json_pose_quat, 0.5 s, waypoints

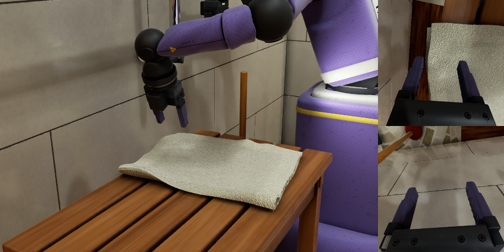R 371 72 644, 0 0 -100, 0 100 0, 68. L 303 399 512, 3 -38 -93, -100 -5 -1, 48. Camera -207 1156 808, 50 -80 -32, -85 -52 -2
{"right": {"position": [0.371, 0.072, 0.644], "rotation": [0.001, 0.000, 1.000, -0.001], "gripper": 0.068}, "left": {"position": [0.303, 0.399, 0.512], "rotation": [0.130, 0.710, -0.677, 0.142], "gripper": 0.048}}

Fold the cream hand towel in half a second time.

{"right": {"position": [0.370, 0.072, 0.644]}, "left": {"position": [0.305, 0.402, 0.518], "rotation": [0.162, 0.705, -0.673, 0.153]}}
